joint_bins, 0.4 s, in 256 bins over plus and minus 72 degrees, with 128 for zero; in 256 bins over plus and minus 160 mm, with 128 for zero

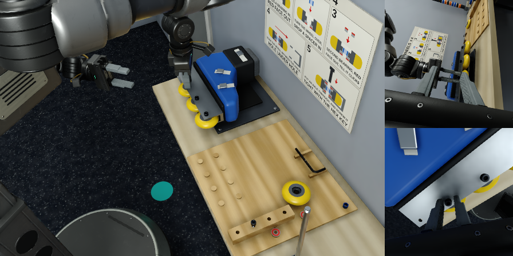R joints 78 20 -116 82 -59 -7 35, 519 -186 827, 0 0 -100, -89 -47 0, 21. L joints 47 25 -118 83 34 24 -37, 409 -39 882, 13 -99 0, 0 0 -100, 46. Torso joints 839. Camera -185 -747 1605, 52 43 -74, 51 -85 -13

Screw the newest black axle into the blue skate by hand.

134 124 115 130 137 133 43 48 128 128 128 127 128 128 128 106 129
